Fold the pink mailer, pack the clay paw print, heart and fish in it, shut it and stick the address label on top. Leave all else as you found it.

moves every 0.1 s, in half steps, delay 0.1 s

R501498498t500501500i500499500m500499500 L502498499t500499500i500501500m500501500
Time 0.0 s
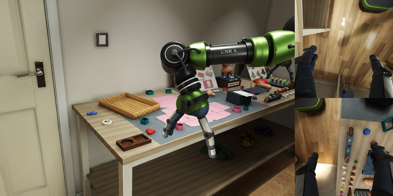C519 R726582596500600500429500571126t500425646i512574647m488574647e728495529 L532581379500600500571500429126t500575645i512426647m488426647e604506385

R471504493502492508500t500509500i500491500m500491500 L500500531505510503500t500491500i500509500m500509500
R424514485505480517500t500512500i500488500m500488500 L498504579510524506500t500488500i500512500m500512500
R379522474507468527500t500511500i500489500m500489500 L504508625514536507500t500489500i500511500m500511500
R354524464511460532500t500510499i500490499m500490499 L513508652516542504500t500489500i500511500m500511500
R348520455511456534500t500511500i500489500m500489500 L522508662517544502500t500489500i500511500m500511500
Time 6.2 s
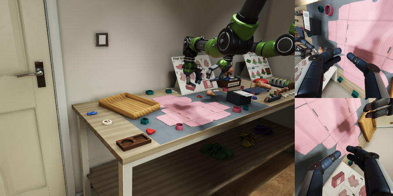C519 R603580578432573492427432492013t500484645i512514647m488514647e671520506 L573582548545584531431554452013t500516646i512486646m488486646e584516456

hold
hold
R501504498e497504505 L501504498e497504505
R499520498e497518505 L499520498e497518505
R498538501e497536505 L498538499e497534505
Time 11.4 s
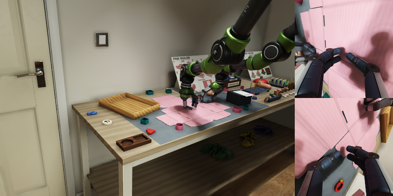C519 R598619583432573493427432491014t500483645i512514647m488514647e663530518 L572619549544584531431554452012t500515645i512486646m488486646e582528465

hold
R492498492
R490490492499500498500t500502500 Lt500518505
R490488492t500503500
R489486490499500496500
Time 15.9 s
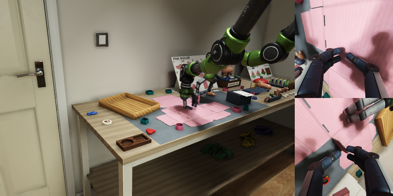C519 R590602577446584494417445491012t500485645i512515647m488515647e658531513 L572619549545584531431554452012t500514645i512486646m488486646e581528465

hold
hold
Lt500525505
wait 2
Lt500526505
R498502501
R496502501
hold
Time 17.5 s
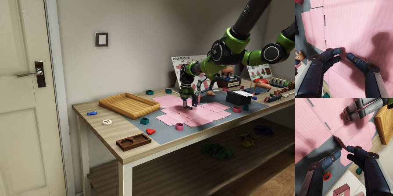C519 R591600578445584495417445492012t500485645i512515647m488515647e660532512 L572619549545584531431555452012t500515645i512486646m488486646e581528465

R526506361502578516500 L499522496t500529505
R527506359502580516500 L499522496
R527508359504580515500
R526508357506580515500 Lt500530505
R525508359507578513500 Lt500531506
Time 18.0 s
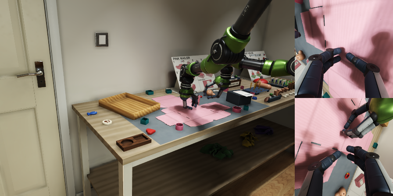C519 R596602551443578527429437531012t500485645i512515647m488515647e679542485 L572619549545584531431554453011t500514644i512486646m488486646e581527465

R521512368504556509500
R514518379502532506500
R507522386
R503528394499504502500
R507548416
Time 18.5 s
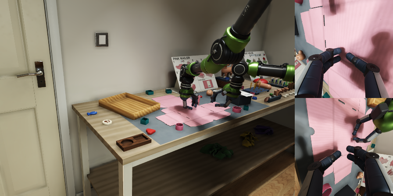C519 R600604525452573549448432551012t500485645i512515647m488515647e696542475 L572619549545584531431554453011t500514644i512486646m488486646e581527466

R510566444
R511570470
R507562486 Lt500532505
R503548495
R499536498
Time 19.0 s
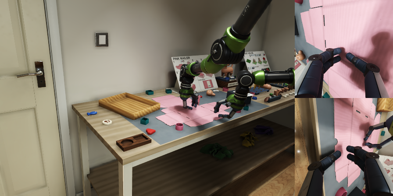C519 R602615514452573549449432552012t500485645i512515647m488515647e700542475 L572619549545584531431554453011t500514644i512486646m488486646e581527465

R497522503
R493512506
R491504513t500499500 L501522496
R488502518 L502522493
R488502518t500498501
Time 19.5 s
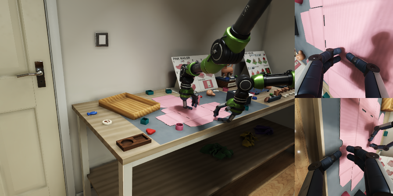C519 R601619514452573548448432552011t500486645i512515647m488515647e698542475 L572619549545584531431554453011t500514644i512486646m488486646e581527466

R490502515 L504522491
hold
L503524489
Rt500500501 Lt500530505
hold
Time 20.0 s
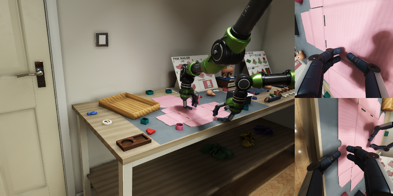C519 R601619515452574547448433552014t500483645i512515647m488515647e697542475 L572619550544584532431555453013t500515645i512486646m488486646e581527465

hold
R489504513t500501501 L506524484
R488500516 L509524481t500529505
R486496518 L509524479
R486494518t500502501
R488492516t500504500 Lt500528505
R488490516t500506499
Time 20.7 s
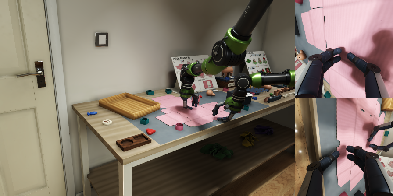C519 R600618515453575547448433553017t500480647i512515647m488515647e697542475 L572618549544584533430555453013t500516645i512486646m488486646e582529463

R488490516t500508498
R488488516t500511497 Lt500527505
R488486516t500513497
R488484516t500515496
R488482516t500517495
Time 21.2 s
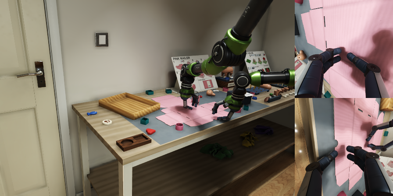C519 R600616516453575547447434553021t500476648i512515647m488515647e697542475 L572618549544584533430555453013t500516645i512486646m488486646e582529463

R486482516t500519494 Lt500526505
R484480517502500499500t500520493
R482478519499500498500t500521493
R479476522499500498500t500521493
R477476525498500499500t500521493 Lt500525505
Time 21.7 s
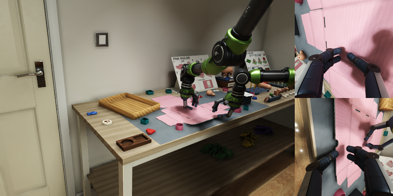C519 R600613516454576546446435554018t500479647i512515647m488515647e696542475 L572618549544584533430555454014t500516645i512486646m488486646e582529463

R477476525497500497500t500519493
R474478527497498497500
R472480528495498495500t500511496 Lt500524505
R474482527494500493500t500503500 L508528483
R481482523492500492500t500489505 L505526488
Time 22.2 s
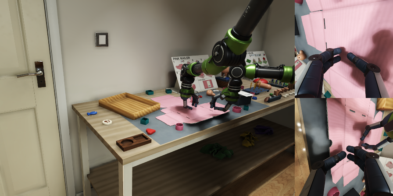C519 R597609520457579543444439556000t500499640i512515647m488515647e691542477 L572618549544584533430554453013t500516645i512486646m488486646e582529463

R483480523492500492500t500486505 L504524493
R480480528492500494500t500488504
R479482537495500495500t500493502
R486488555 Lt500528505
R498498573
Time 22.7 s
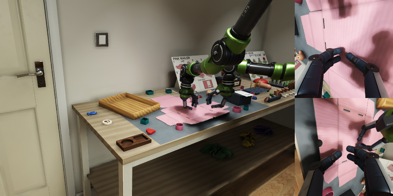C519 R593605525461583539441445559011t500486645i512515647m488515647e683542480 L572619549544584532431554453011t500514645i512486646m488486646e582528464

R511510588
R518518592 Lt500529505
R518526586
R515530575
R505532557 L505524495t500530505
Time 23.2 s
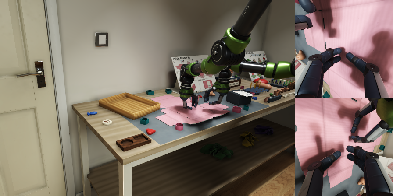C519 R594607541461584538441446559013t500484645i512515647m488515647e677542484 L572619549544584532431554453011t500514645i512486646m488486646e582528464

R497528534 L503524497
R496502499 L501524498
R497476464 L502524499t500531505
R496466437
R488470423 Lt500532505
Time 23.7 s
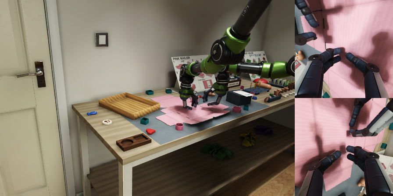C519 R595609546461584538441445559013t500484645i512515647m488515647e675541486 L572619549544584531431554452011t500514645i512486646m488486646e581527465

R481480418
R479482419 Lt500532505
R492478423 Lt500532505
R506472434 Lt500533505
R510476458
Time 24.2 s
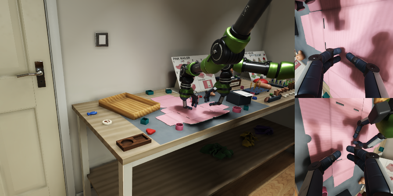C519 R592604530461584539441445559013t500484645i512515647m488515647e680542481 L572619549545584531431554452011t500514645i512486646m488486646e581527465

R509486479
hold
hold
Lt500533504
hold
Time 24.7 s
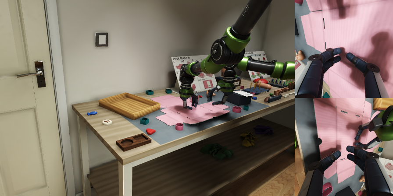C519 R594600524461584539441445559013t500484645i512515647m488515647e684542480 L572619549545584531431554452012t500514645i512486646m488486646e581527465

hold
Lt500534505
R497502503 Lt500533505
R497504505
hold
Lt500532505
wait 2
R512516484
R526530464499498498500 Lt500531505
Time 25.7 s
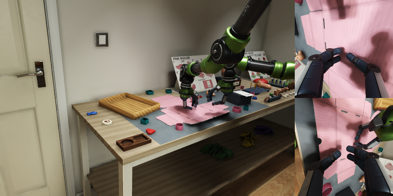C519 R594601525461584539441445559013t500484645i512515647m488515647e683542480 L572619549545584531431554452012t500515644i512486646m488486646e581527465

R538542449
R540546446 Lt500531506
R531552461
R517554479 Lt500530506
R504542493
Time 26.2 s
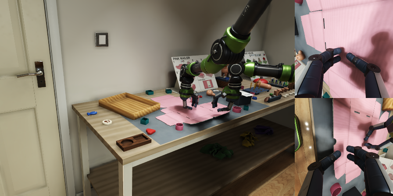C519 R600608516462584538440446559013t500484645i512515647m488515647e691542477 L572619549544584531431554452012t500515644i512486646m488486646e581527465

R500526500
hold
Lt500530506
R499502502
hold
R499504502
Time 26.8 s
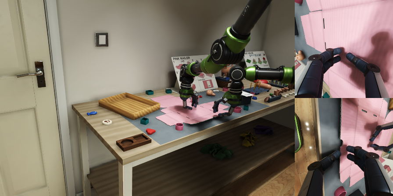C519 R601613515461584538440446559013t500484645i512515647m488515647e692542477 L572619549544584531431554452011t500514644i512486646m488486646e581527465

R499512502
R497522505 Lt500529506
R497532505
R495534505
R492526510
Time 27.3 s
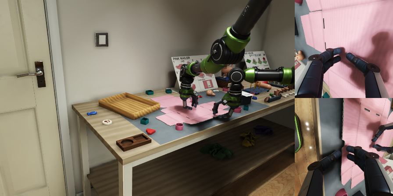C519 R601616515461584538440446559013t500484645i512515647m488515647e691542477 L572619549544584531431554452011t500514644i512486646m488486646e581527465

R488514518
R483506523
R483500523
R485486521
R486468518
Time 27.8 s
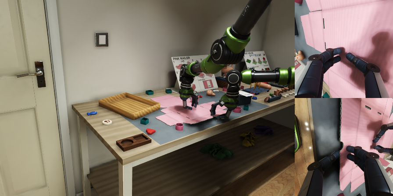C519 R599619518461584538440446559014t500484646i512515647m488515647e688542478 L572619549544584531431554452011t500514644i512486646m488486646e581527465

R485456521t500501500
R483452523
R478452528t500503499
R476452533
R469456541t500506498
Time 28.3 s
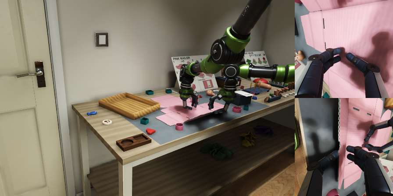C519 R596610522461584538440446559017t500480647i512515647m488515647e686543479 L572619549544584531431554452011t500514644i512486646m488486646e581527465

R468462550
R475476562t500508497
R489492575 L501522498
R502506588t500508497
R514518593
